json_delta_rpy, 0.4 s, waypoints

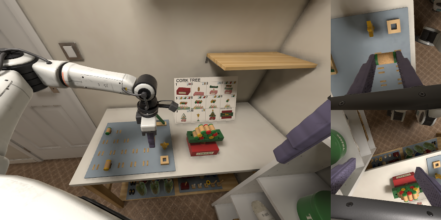R 310 -200 384, 0 0 -100, 0 100 0, 128. L 393 181 151, -1 1 -100, -91 -42 0, 43. Base. Head 20 41. Camera 149 29 569, 71 26 -66, 35 -94 0

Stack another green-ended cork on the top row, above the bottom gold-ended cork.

{"right": {"position": {"x": 0.0, "y": -0.3, "z": -0.4}, "rotation": {"roll": 0.1, "pitch": 0.1, "yaw": 0.0}}, "left": {"position": {"x": 78.7, "y": -123.8, "z": 39.5}, "rotation": {"roll": -0.4, "pitch": -0.5, "yaw": 0.0}, "grip": 0.24}, "base": {"forward": -0.2, "left": 0.0, "turn_left": 0.0}}
